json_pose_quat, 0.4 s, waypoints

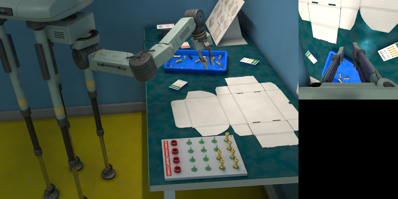R 738 256 114, 25 14 -96, -75 -60 -28, 22. Base. Camera 1121 -1182 839, -38 76 -53, 91 41 -7
{"arm": {"position": [0.738, 0.256, 0.114], "rotation": [0.119, -0.889, 0.433, -0.085], "gripper": 0.022}, "base": [0.000, 0.000, 0.000]}

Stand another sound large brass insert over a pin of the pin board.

{"arm": {"position": [0.688, 0.414, 0.097], "rotation": [0.103, -0.893, 0.429, 0.092]}}
